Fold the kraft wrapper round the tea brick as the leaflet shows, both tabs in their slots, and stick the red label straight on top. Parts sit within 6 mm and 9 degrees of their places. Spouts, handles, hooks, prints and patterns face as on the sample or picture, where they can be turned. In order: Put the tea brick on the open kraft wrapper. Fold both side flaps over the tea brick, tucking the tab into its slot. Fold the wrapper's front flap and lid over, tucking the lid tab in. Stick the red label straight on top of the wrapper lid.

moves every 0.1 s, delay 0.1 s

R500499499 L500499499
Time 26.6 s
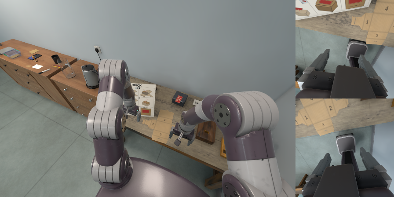C548 R548671321500600500592500460094e552552286 L475681364500600499591500460094e473561332

B502501503
B508503511
R501500499 B517506522
B526510534
B534514545
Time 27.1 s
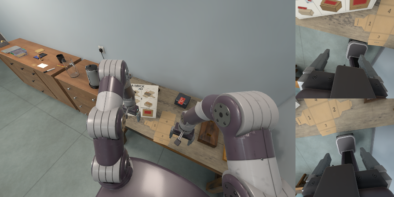C548 R548671322500600500592500460094e552552288 L475680365500600499591500460094e473561334

B541517554
B546519563
L500500500 B551522569
B555524575
B558526579
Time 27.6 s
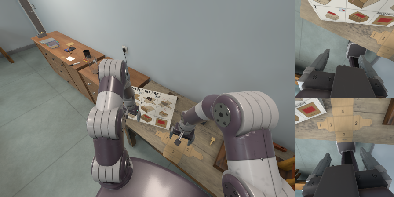C548 R547671321500600500592500460094e552552287 L475680364500600499591500460094e473561333

B560526582
B561527583
B559526581
B557526578
B554524574
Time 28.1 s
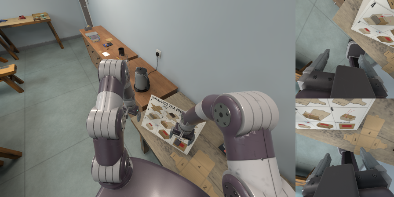C548 R547671320500600499592500460094e551552285 L474681363500600499591499460094e473561331

B550521568
B545519561
B538516551
B531513541
L500498497 B523509531
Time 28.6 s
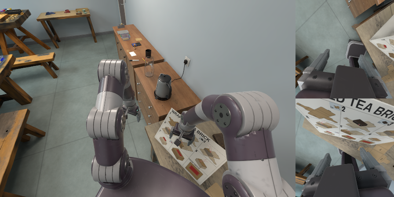C549 R548671320500600499592500460094e552552284 L475681363500600499591499460094e473561330

B514505520
B506502508
hold
hold
hold
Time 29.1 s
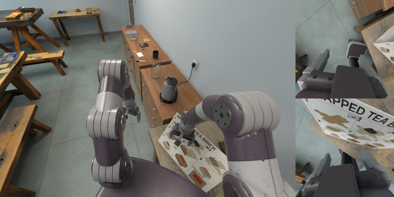C548 R548671321500600500592500460094e552552286 L475680364500600499591500460094e473561332

hold
hold
hold
hold
hold
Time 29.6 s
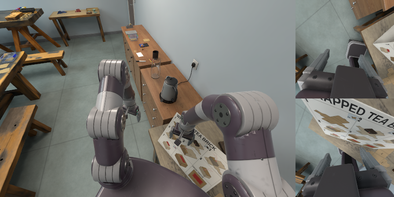C548 R548671321500600500592500460094e552552286 L475681364500600499591499460094e473561332

R509487498500498500500
R519474499500496500500
R532466500500494500500
R543465499500493500500
R554475499500492500500
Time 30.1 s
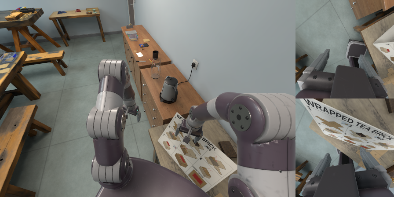C548 R560659321499600500595500467094e559546278 L475681364500600499591499460094e473561332

R562488499500491499500
R566497500500491499500
R567499500500491499500
R566499500500491499500
R566500499500491498500
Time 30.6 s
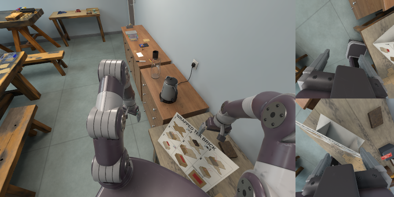C548 R592656322498600500599501483094e574547277 L475681364500600499591499460094e473561332

R566506499500492498500
R564515499500492499500
R558527500500492499500
R552538501501493498500
R545546500501494498500
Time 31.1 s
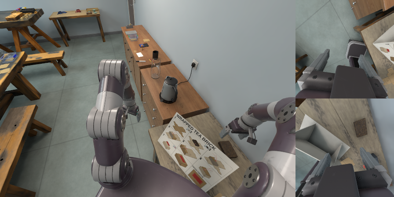C548 R623666323499600500600501497094e593559283 L474681364500600499591500460094e473561332

R540551499500495499500
R538554500500495499500
R537555500501495498500
R536555500501496498500
R534555500501496499500
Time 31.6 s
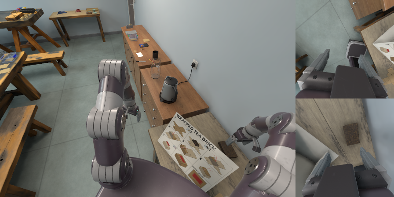C548 R642694323499600499600501506094e609585289 L474681364500600499591500460094e473561332

R526554500501497499500
R517552500501498499500
R508545500
R503534500
R500519499
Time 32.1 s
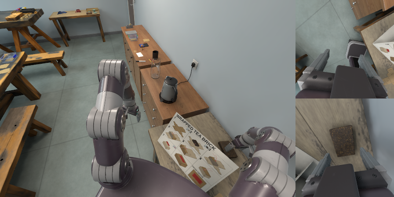C548 R650719323499600500600501509094e615610290 L474681363500600499591500460094e472561332

hold
hold
hold
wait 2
R499499499
hold
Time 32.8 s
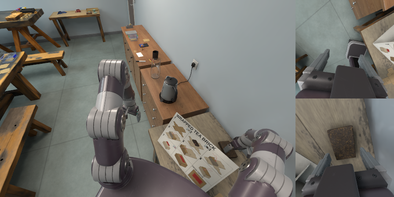C548 R650721323499600500600501509094e615611290 L474681364500600499591500460094e473561332

R499498499
hold
hold
hold
R498505506500499499500
R497511512
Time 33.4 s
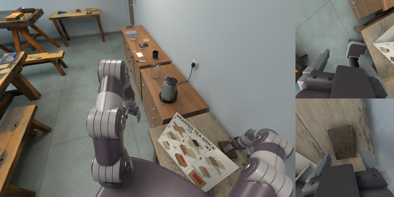C548 R650721324500600500600500509094e615612291 L474681364500600499591500460094e473561332

R497517511
R499519506
R499519502
R500515500
R500509499
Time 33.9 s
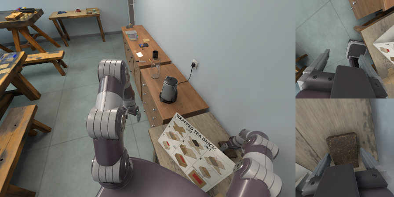C548 R649731327500600500600500510094e613624292 L474681364500600499591500460094e473561332

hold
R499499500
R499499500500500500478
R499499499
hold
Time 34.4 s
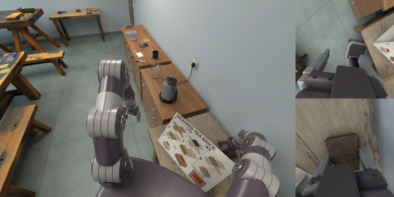C548 R649732328500600500600500510078e613626292 L474681364500600499591500460094e473561332

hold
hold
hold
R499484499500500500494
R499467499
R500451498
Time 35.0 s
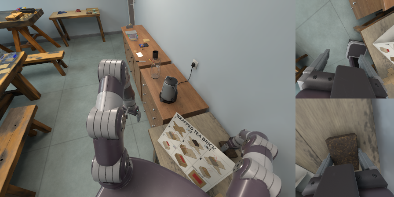C548 R649726327500600500600500510076e613619292 L474681363500600499591500460094e472561332

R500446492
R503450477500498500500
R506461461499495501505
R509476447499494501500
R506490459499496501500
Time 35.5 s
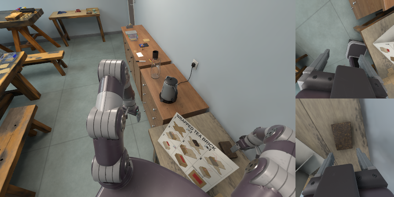C548 R652705314501600501599499515072e617593284 L474681363500600499591499460094e473561332

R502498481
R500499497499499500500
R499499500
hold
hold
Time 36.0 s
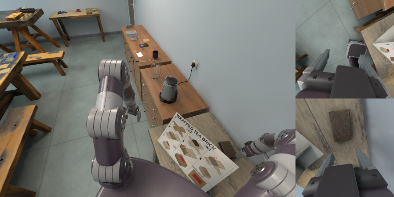C548 R653704309500600500599500517072e618592282 L474681364500600499591500460094e473561332

R499500501500500500509
R497507511500502500500
R495515523500504500520
R492523534500506500500
R492527538501506500500
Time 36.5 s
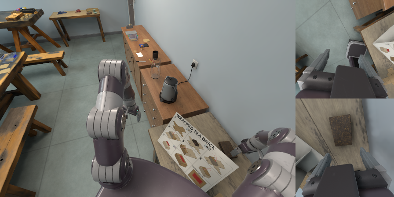C548 R651710318500600499599500512094e616600288 L474681364500600499591500460094e473561332

R494527531501504500500
R496523520
R498514509
hold
hold
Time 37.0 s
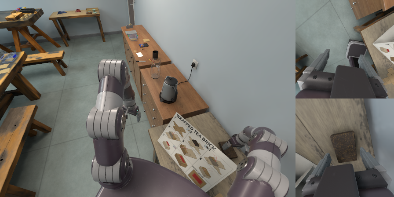C548 R649720327500600500600500509094e614613292 L474681363500600499591500460094e473561332

hold
R500507500
R500516500
R500521499
R500520499
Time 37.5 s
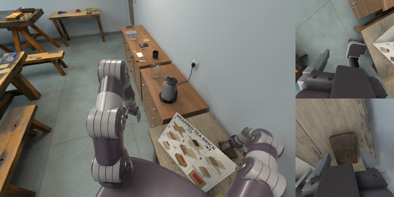C548 R649726327499600500600501509094e614619292 L474681364500600499591500460094e473561332

R500519499
R500516499
R499509499
hold
R499499500
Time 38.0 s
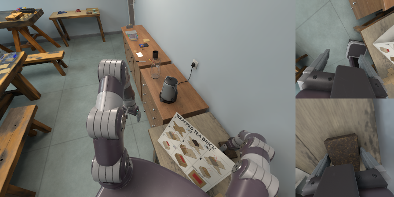C548 R649733327500600500600500509094e613627291 L474681364500600499591500460094e473561332

R499499499500500499475
hold
hold
hold
hold
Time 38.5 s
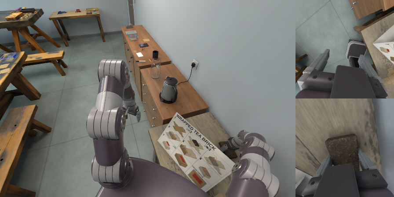C548 R649733327500600500600500509075e613627292 L474681364500600499591500460094e473561332

hold
R500484499
R500468499501500500492
R500451498
R499445493
R503447479499498500500
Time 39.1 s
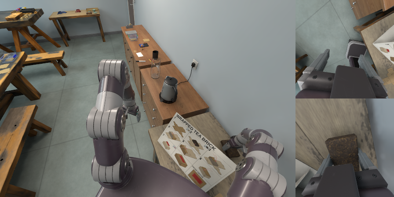C548 R649719327501600501600499509075e614608291 L474681363500600499591500460094e472561332

R506458462499495500500
R509474447499494501500
R511487437499493501500
R510495434500493500500
R508496433500492500500
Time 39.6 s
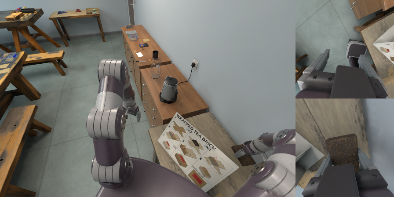C548 R654705304500600501598500518075e620590277 L474681364500600499591500460094e473561332

R501496434499492500500
R492497434499492500500
R479497438499493500500
R467498443499494500500
R456498451499495500500
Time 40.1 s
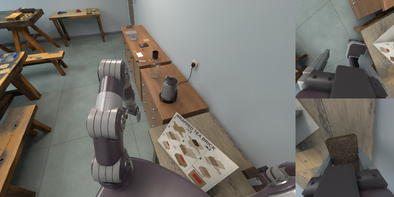C548 R650704271500600501595500531075e622581259 L474680364500600499592500460094e472561332

R448499459499495500500
R446499467500496500500
R448499472500497501500e479495482 Le500500501
R448499474500497501500
R444500473500497501500
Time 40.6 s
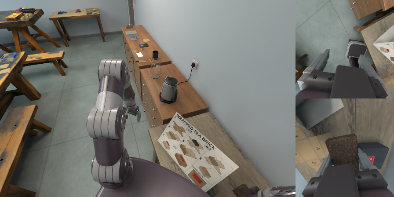C548 R625703253500600500593500538075e614576249 L474680364500600499591500460094e473560333

R449500475501497500500
R460500480
R476500488
R490500495e436503492
Re437502495
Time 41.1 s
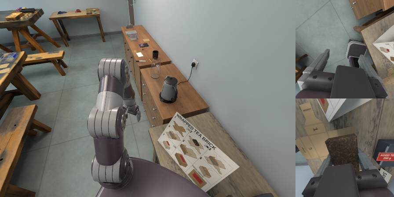C548 R606704243501600501591499541075e611576243 L475680364500600499591500460094e473560333

Re437501495
Re437502495
R499499498500499500500
Re437502495
R499498499500500500500e437501495
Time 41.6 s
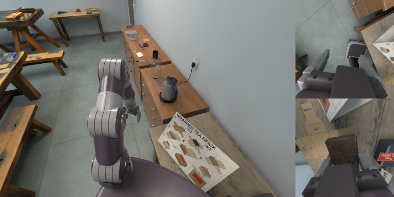C548 R606704243500600501591500541075e611576243 L475680364500600499591500460094e473560333

R499498500e437502496
Re445503496
hold
hold
hold
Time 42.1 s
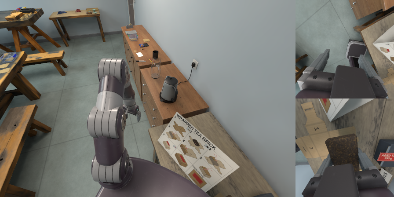C548 R606704243500600501591500541075e608576242 L475680364500600499591500460094e473560333

R500499500
R499499502 B498499499
R499498505 B497499498
R500498506500499500500 B495498496
R500498508 B494498495
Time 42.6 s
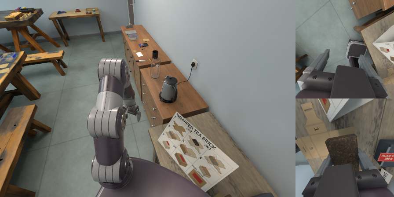C548 R606704245500600500591500541075e607576244 L474680364500600499591500460094e473560332

R500499511500499500500 B492497494
R500499514 B490497494
R500499516501498500500 B489496493
R500499517501498500500 B488496492
R500499519501498500500 B487496491
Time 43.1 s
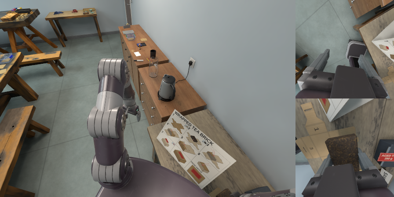C548 R606704252500600500590500544075e606576251 L475680364500600499591500460094e473560332

R500498521500498500500 B486495490
R500498522500498500500 B485495490
R500498523501498500500 B484495489
R500499523501497500500 B484495489
R499499523 B484494489
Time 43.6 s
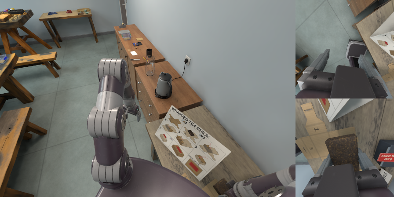C548 R606704264500600500588500547075e603576261 L474680364500600499591500460094e473560332

R499499524500498500500 B484494489
R499499524500498500500 B484495489
R499498523500497500500 B484495489
R498498522 B485495489
R498499521501498500500e500500519 Le500500499 B485495489
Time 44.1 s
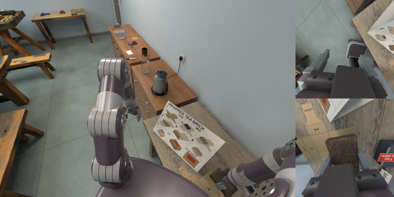C548 R606704277500600500586500551075e600576271 L474680364500600499591500460094e473560332

R498499520501498500500e501500519 B486495490
R498499519501498500500e501500519 Le500500500 B487495491
R499499518501498500500e500500517 Le500500499 B488496492
R498499516e500501515 Le500501498 B489496492
R498498513500499500500e500500513 Le500501498 B490497493
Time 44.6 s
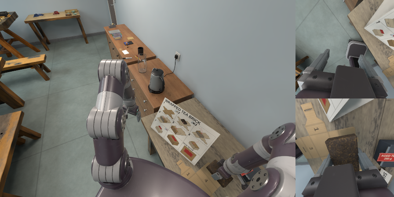C548 R605705287500600500584500554075e599577281 L474680364500600499591500460094e473561332

R498498511500499500500e500500512 Le500501498 B491497494
R498499509500499500500 B493498495
R498499507 B495498496
R499499505 B496499497
hold
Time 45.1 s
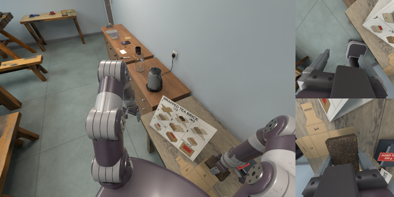C548 R604704293500600500584500555075e599577286 L475680364500600499591500460094e473561331

hold
hold
R500498500500499500500
hold
hold
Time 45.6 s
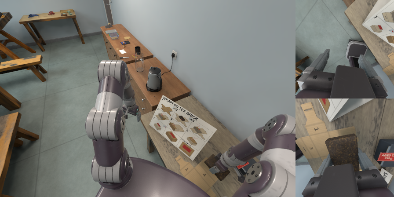C548 R605704293500600500583500555075e599577286 L474680364500600499591500460094e473561331

hold
B497499498
B486495491
B471490482
B458486474
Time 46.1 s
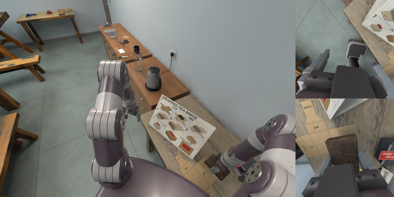C549 R604705291500600499583500555075e599577282 L474681362500600498591499460094e473561327

B450484469
B449484468
B456486472
B469490480
B485495490
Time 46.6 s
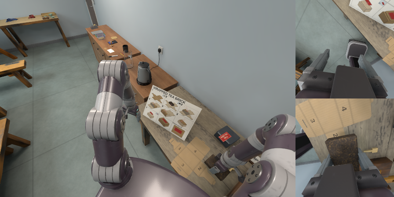C548 R605704295500600501583499555075e599577290 L475679365500600500592500460094e473561335

hold
hold
hold
hold
hold
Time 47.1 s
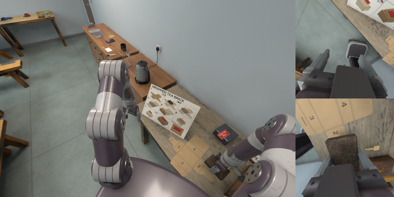C549 R604705293500600500583500555075e599577285 L474681363500600499591499460094e473561330

hold
hold
hold
hold
hold
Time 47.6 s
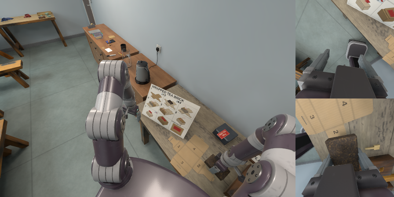C548 R605704293500600500583500555075e599577286 L474680364500600499591500460094e473561331

R490498506500499500500 L512503496500502500500
R480498514500498500500 L526508493500505500500
R472499521500496500500 L540514492500508500500
R468500523500496500500 L550517491501509499500
R466500524501496500500 L556518489501510499500
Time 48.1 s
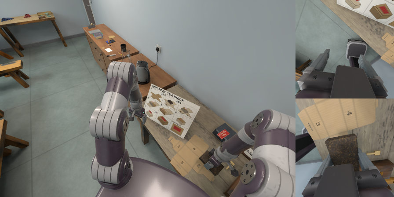C548 R595704301500600500581500559075e589577292 L490686361499600499587500451094e483565333

R466500523501496500500 L557518487500510499500
R466500522500496500500 L557518487500510499500
R467499523500496500500 L557519488500510499500
R470499520500496500500 L558519488501511499500
R477499516 L558518488501511499500
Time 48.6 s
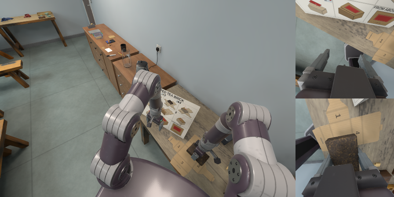C548 R578704313501600500576500565075e574578300 L519696355499600499577501436094e505574331

R487499508500498501500 L556518488500510498500
L554517488500509498500
L543513491500508499500
L531509493500506499500
Re496502490 L516505496
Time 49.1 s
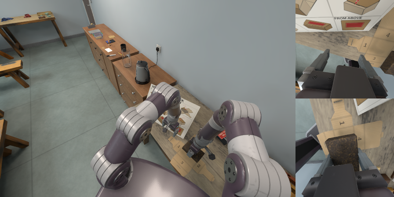C548 R575705316500600500575501566075e571578301 L543704351499600500566500425094e519585327

R498498500
hold
hold
hold
hold
L499498499
